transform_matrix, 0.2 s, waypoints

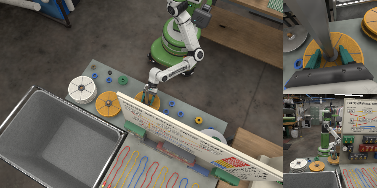R 905 54 80, 79 6 -61, 7 -100 0, 59. Base. Camera 1382 264 1548, -33 -17 -93, -44 90 -1
matrix: 0.612 0.072 0.788 0.905 0.045 -0.997 0.057 0.054 0.790 0.000 -0.613 0.080; gripper: 0.059
base: 0.000 0.000 0.000

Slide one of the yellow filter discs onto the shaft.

matrix: 0.613 0.072 0.786 0.905 0.045 -0.997 0.056 0.054 0.789 0.001 -0.615 0.080; gripper: 0.062
